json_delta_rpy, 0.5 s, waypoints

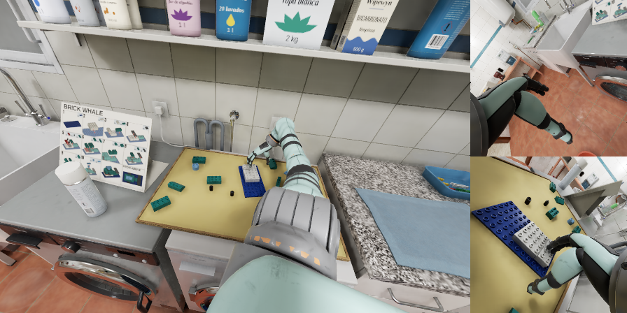R 189 -720 905, -6 -3 -100, 85 53 -7, 72, tips 13 -3 104, 20 81 105, 5 81 105. L 540 148 1095, 0 0 -100, -100 0 0, 81, tips 13 10 103, 18 -89 104, 3 -90 105. Base. Head -66 36. Camera 68 -83 1432, 28 -74 -61, -91 -41 7

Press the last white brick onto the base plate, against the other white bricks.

{"right": {"position": {"x": -1.8, "y": 1.0, "z": -21.7}, "rotation": {"roll": -0.2, "pitch": 0.1, "yaw": 0.0}, "grip": 0.90, "index": {"index_x": 0.0, "index_y": 0.2, "index_z": 0.0}, "middle": {"middle_x": -0.1, "middle_y": 0.2, "middle_z": 0.0}}, "left": {"position": {"x": -0.2, "y": 2.4, "z": -0.3}, "rotation": {"roll": -0.1, "pitch": 0.0, "yaw": 0.0}}}
